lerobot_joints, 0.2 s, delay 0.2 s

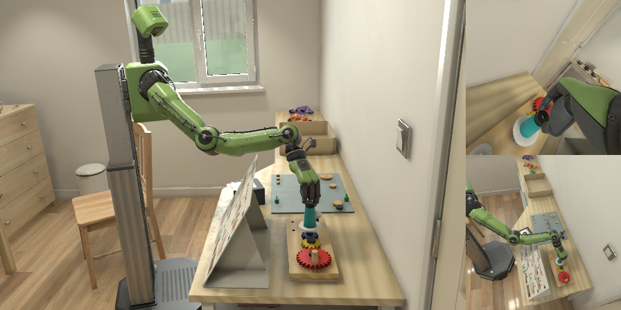R joints 39 44 53 -79 61, 530 -649 168, 3 -4 -100, 10 -99 4, 8, tips 1 30 123, 20 61 125, 7 45 70, -10 41 63. Torso joints 744. Base. Camera 118 -1747 737, 14 93 -32, 98 -17 -6
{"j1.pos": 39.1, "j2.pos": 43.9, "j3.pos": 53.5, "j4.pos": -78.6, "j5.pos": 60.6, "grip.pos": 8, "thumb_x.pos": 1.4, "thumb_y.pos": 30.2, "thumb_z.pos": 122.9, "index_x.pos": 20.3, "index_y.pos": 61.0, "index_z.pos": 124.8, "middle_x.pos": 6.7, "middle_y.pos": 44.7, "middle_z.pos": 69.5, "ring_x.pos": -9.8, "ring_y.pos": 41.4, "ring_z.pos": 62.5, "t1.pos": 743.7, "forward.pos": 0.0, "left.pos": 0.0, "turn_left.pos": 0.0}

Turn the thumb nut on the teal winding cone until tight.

{"j1.pos": 39.0, "j2.pos": 44.0, "j3.pos": 53.6, "j4.pos": -79.2, "j5.pos": 61.0, "grip.pos": 19, "thumb_x.pos": 14.1, "thumb_y.pos": 22.4, "thumb_z.pos": 123.9, "index_x.pos": 16.4, "index_y.pos": 68.7, "index_z.pos": 124.7, "middle_x.pos": 6.7, "middle_y.pos": 44.6, "middle_z.pos": 68.7, "ring_x.pos": -9.8, "ring_y.pos": 41.4, "ring_z.pos": 62.6, "t1.pos": 743.7, "forward.pos": -0.1, "left.pos": 0.0, "turn_left.pos": 0.0}
